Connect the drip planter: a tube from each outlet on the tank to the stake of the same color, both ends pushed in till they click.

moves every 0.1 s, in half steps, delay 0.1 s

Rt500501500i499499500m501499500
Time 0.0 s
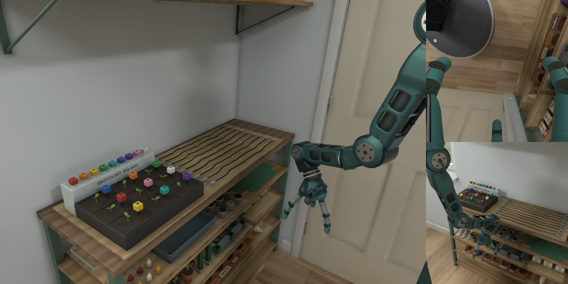C524 R591670472500600500447500585148t500416653i573542653m427542653e613585436

Rt500506500i492495501m508495501
Rt500525506i475486506m525486506
Rt500538507i475485505m525485505
Rt500538503i475485502m525485502
Rt500538498i475485499m525485499
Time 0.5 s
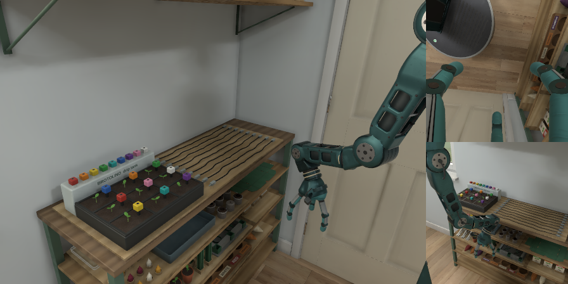C524 R591670472500600500447500585105t500440658i553531657m447531657e613585436

Rt500528495i475486496m525486496
Rt500519494i480489495m524486494
Rt500509496m523487491
Rm522487489
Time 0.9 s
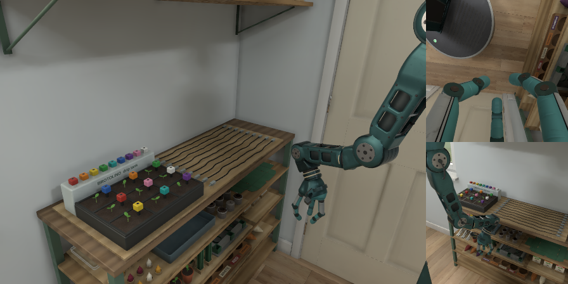C524 R591670472500600500447500585032t500480654i524514654m477513654e613585436

Rm521488487
Rm519489485
Rm513493488
hold
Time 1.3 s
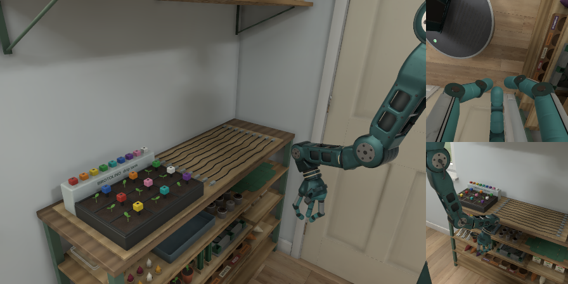C524 R591670472500600500447500585010t500484653i519511652m501499642e613585436

R491492506501496508500
R480482515500488522500
R469472524500482532500
R461464531501476540500
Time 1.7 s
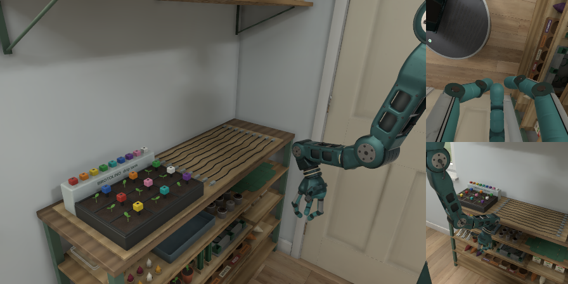C524 R588668473493600500444496583017t500484652i519511652m510494633e614585435

R461456536504472546500
R465448536506470547500
R471444534509470544500
R473442530513468542500
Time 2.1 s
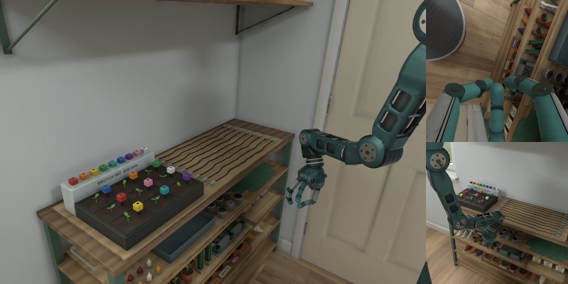C524 R580660480466594498435478572017t500484652i519511652m510494632e616585436

R479438528515466541500
R488436524518466538500
R496434523521464535500
R499434520523462534500
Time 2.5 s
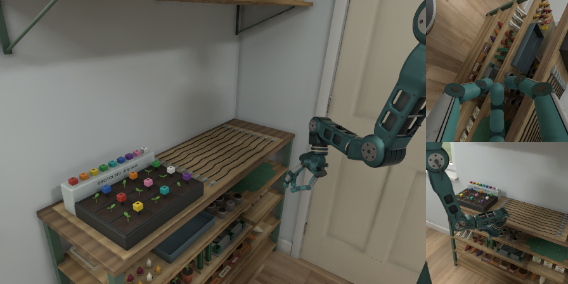C524 R575647486440579494431451553017t500484652i519511652m510494632e618585436

R505434517525462531500
R510436513527462530500
R516438508530462527500
R522440506531462522500
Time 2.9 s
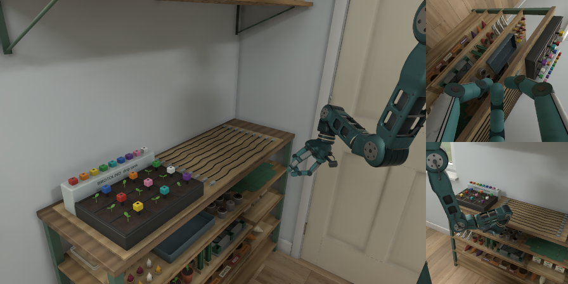C524 R575631490423563487436426519017t500484652i519511652m510494632e620586436

R527444502532462519500
R530446501535462518500
R534450499536460513500
R537454496537460511500
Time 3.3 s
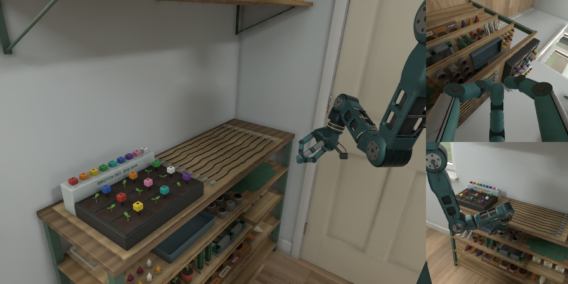C524 R580618491419555479448417483017t500484652i519511652m510494632e622586436

R541458494538462508500
R543462493538462504500
R545466494539462501500
R547470494539462499500
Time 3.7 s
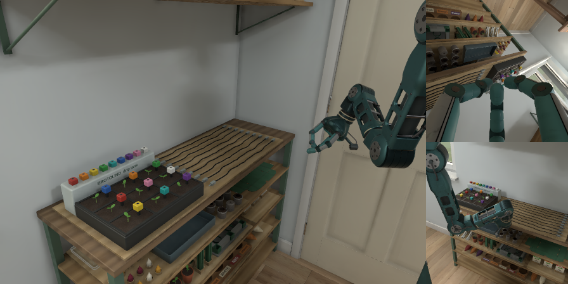C524 R589609490423558471463424447017t500484652i519511652m510494632e624586435

R548472496539462495500
R550474497540464492500
R550476497539464490500
R550478497538466487500
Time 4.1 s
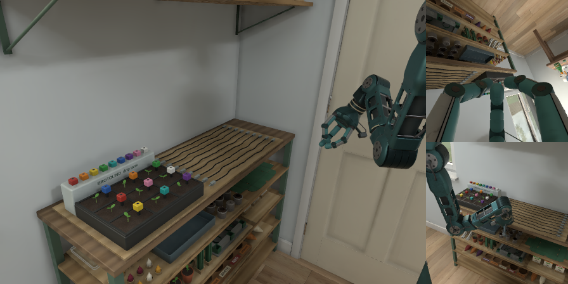C524 R600603489434569470480445419017t500484652i519511652m510494632e626586435

R544482497533470486500
R536486498528476489500
R523492499517486495500
R509496501506494498500
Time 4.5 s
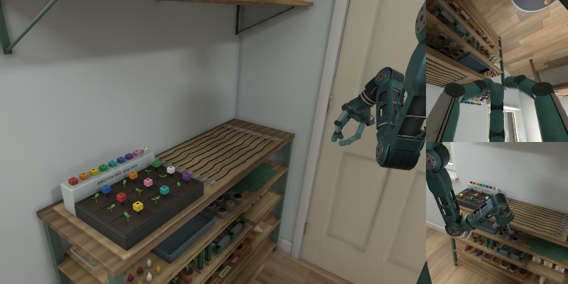C524 R609599488445580475494466406017t500484652i519511652m510494632e627586434

hold
R498500501500500500500
hold
hold
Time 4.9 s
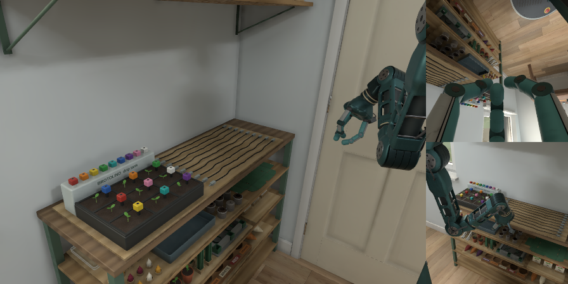C524 R611599488448582477498471404017t500484652i519511652m510494632e627586434

B501500503
B503500511
B507500522
B511500534
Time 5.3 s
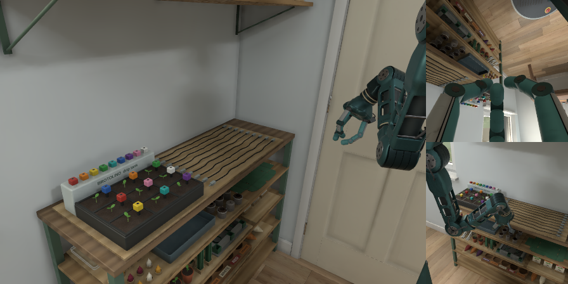C524 R610599488448582476499472404017t500484652i519511652m510494632e627586434

B514501545
B516501554
B519501561
R497500499 B521501567
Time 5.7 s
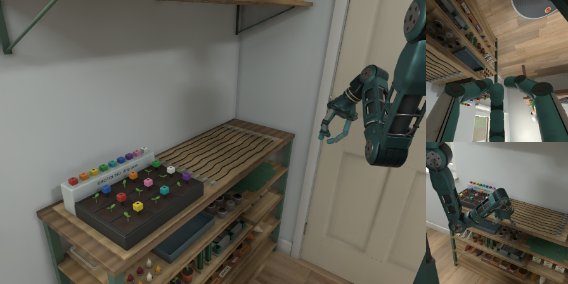C524 R596599489451582470511471405017t500484652i519511652m510494632e620586437

B523502574
B524502578
B525502579
B525502579
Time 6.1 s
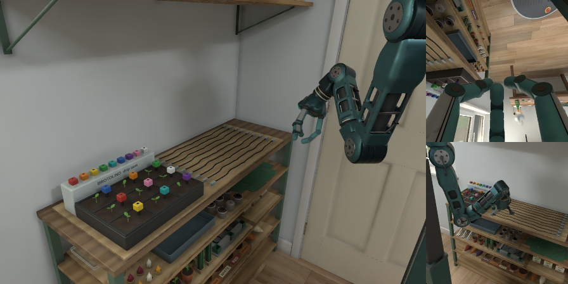C524 R572599487459582460531471409017t500484652i519511652m510494632e606586441

B524502579
B523502576
B523502572
B521502567
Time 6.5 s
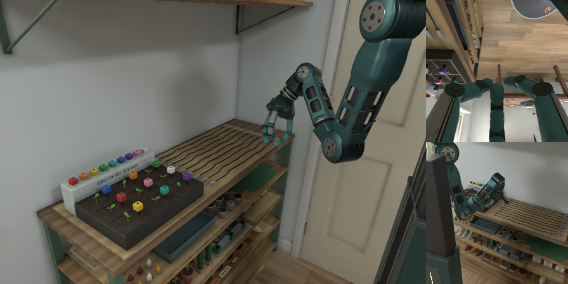C524 R547599478469582452551471419017t500484652i519511652m510494632e591586442

B519501559
B516501551
B513501543
B510501533
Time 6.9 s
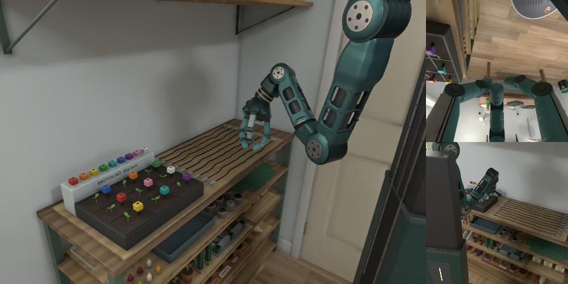C524 R529599468479582447565471430017t500484652i519511652m510494632e580586440

R504498500 B507501522
B503501510
B506501497
R503500501 B517500481
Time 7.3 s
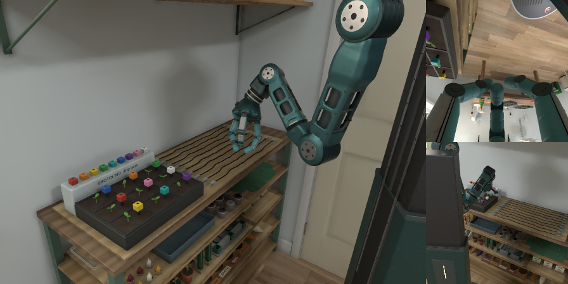C524 R523599463483582446570471434017t500484652i519511652m510494632e575586439

B533499463
R491504504 B546498447
B555497439
R490504506 B557497436
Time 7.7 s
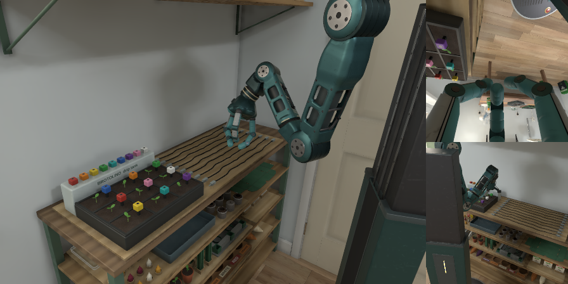C524 R519598469478582447566472430017t500484652i519511652m510494632e565586443

B554497439
B546498447
B535498460
B519499477
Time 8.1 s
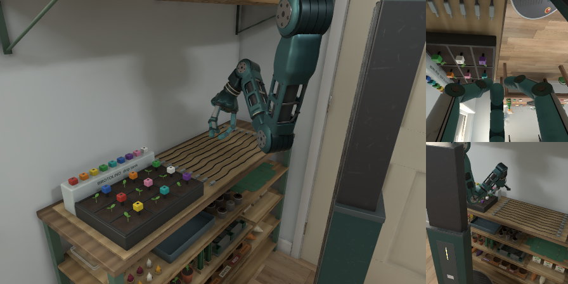C524 R503599493469582452551471419017t500484652i519511652m510494632e547586456

R504498494
hold
hold
R501498497
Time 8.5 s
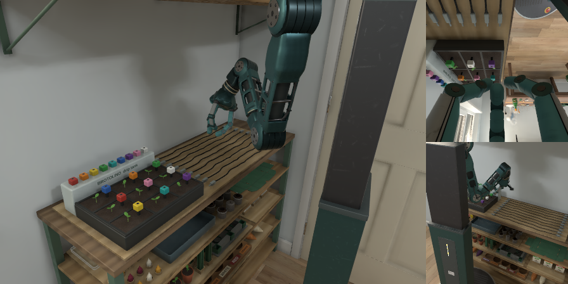C524 R501599497467582453547471417017t500484652i519511652m510494632e544586459

hold
hold
hold
hold
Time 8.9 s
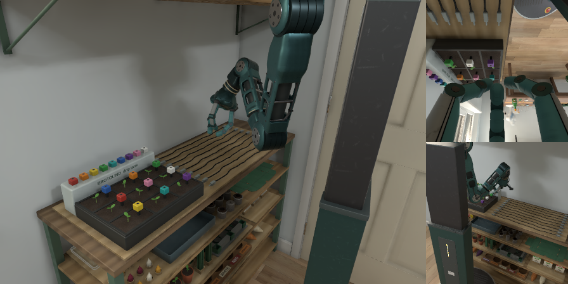C524 R501599497467582453547471417017t500484652i519511652m510494632e544586458

hold
hold
R500504500
R498512501e500512500
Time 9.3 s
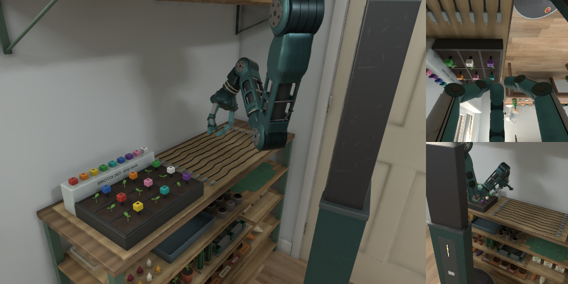C524 R502599496467582453548472417017t500484652i519511652m510494632e544586458

R498524501e499526503
R500536500e499538503
R500544500e501542497
R500552500e501542493
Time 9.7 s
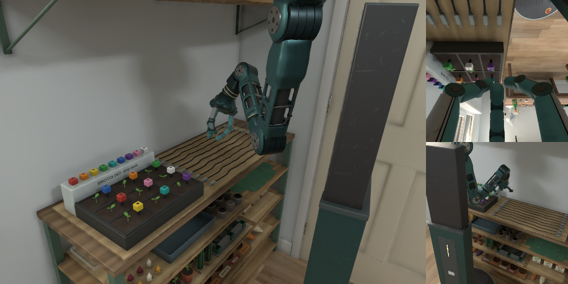C524 R501602497467582453547471417017t500484652i519511652m510494632e544591458

R500548500e502542495
R500546500e501542497
R500542500e500542500
R500540500e500542500
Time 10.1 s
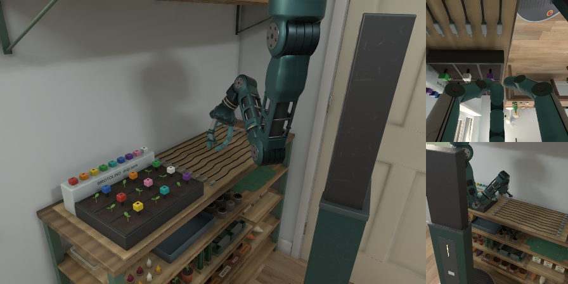C524 R501614497467582453547471417017t500484652i519511652m510494632e544600457

R500538500e500542500
R500540500e500542500
R500540500e500542500
R500542500e500542500
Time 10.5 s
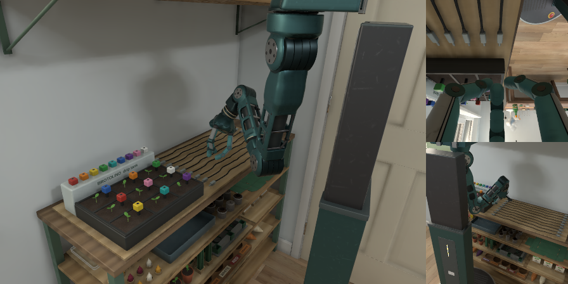C524 R501622497467582453547471417017t500484652i519511652m510494632e544609457

R500540500e500542500
R500542500e500542500
R500540500e500542500
R500538500e500542500
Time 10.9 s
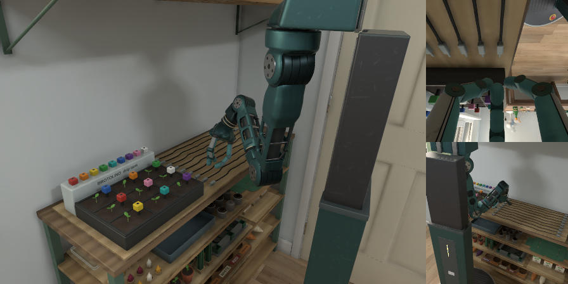C524 R501632497467582453547471417017t500484652i519511652m510494632e544618457

R500532500e498540505
R500522500e499534507
hold
R500502500
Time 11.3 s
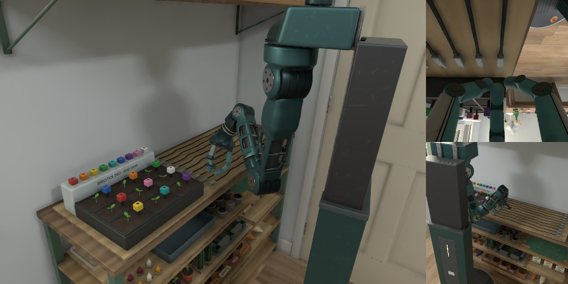C524 R501639497467582453547471417017t500484652i519511652m510494632e544626458

hold
hold
hold
R504522500494500491500
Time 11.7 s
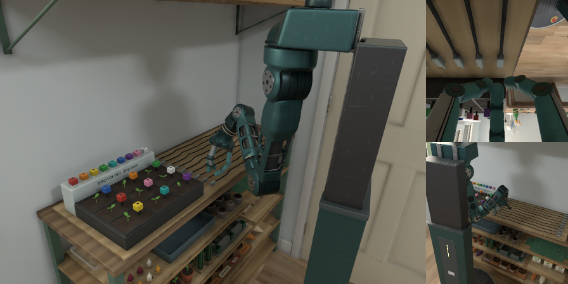C524 R501639497467582453547471417017t500484652i519511652m510494632e544626458

R509540501490502487500
R506542500491502489500
R504536498494500491500
R502530499
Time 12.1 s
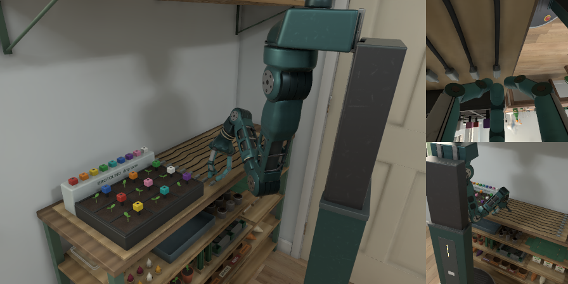C524 R503645497472581449545464418017t500484652i519511652m510494632e544626458

R500522500
R502514499
hold
Rt500498501
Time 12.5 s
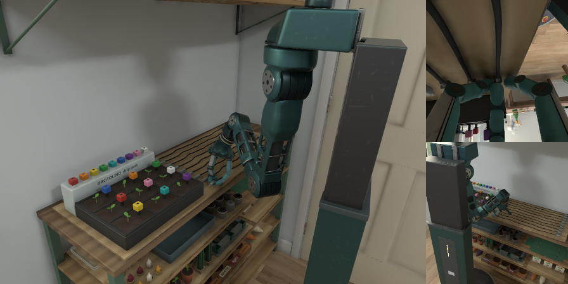C524 R503650497474581448544462419016t500485652i519511652m510494632e544627456

Rt500496502
Ri492495500m504497490
Rt500498501i479488488m509495485
Rt500511498i479488487m508495485
Rt500522492i479488486m505497487
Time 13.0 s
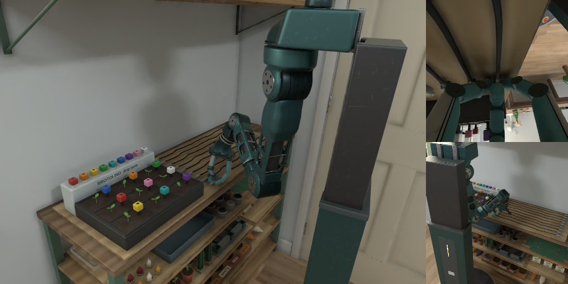C524 R503650497474582449544463418014t500485652i513507652m515492624e544627456

Ri480488485m502499489
Rt500520491m501500491
R500504496t500518491i477487484m500500491
Rm499500491
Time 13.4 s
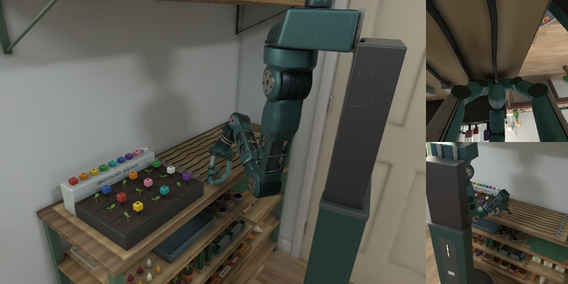C524 R503650497473582449544463418016t500489654i513508651m520489609e544627456

Rt500517491m499501493
hold
hold
hold
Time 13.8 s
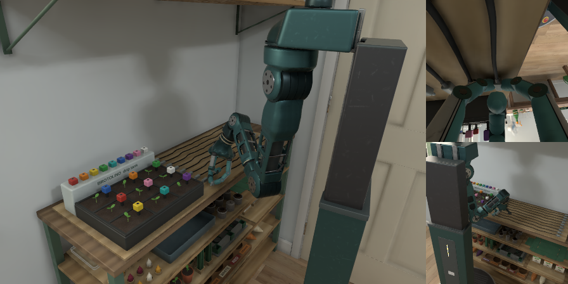C524 R503650497474582449544463418016t500489654i513508651m519489600e544627456

R498502496502500499500
R490488496515498494500
R478472494530494488500
R468458491546494481500
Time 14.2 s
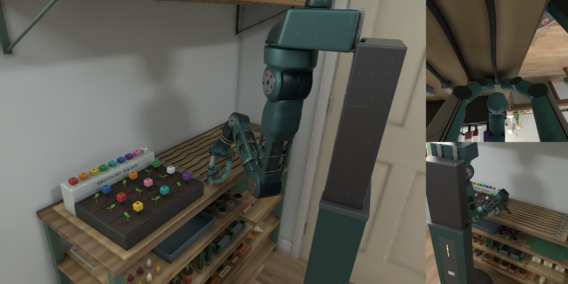C524 R502649497475584452544466417016t500488654i513508651m518489599e544627456

R462448487556496477500
R464444480557502477500
R468446474557506477500
R473452466557508477500
